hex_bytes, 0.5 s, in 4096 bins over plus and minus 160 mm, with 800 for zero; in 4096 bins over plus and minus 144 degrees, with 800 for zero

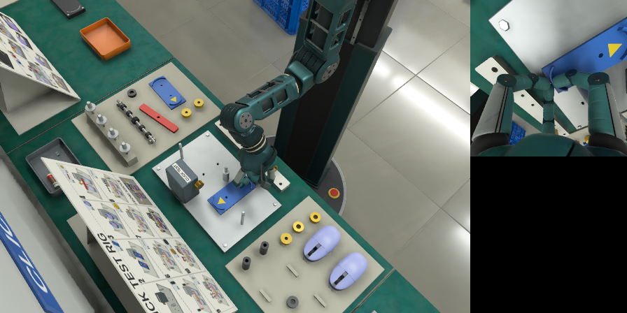R 75 1036 531, -9 99 -8, -94 -6 33, 3, tips 0 -6 135, 15 8 135, -6 3 136. Base. Camera 1051, 3 86 50, 100 -3 0

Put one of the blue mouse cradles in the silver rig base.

7F27F8860800800800FED800800800800800800800800800800800800
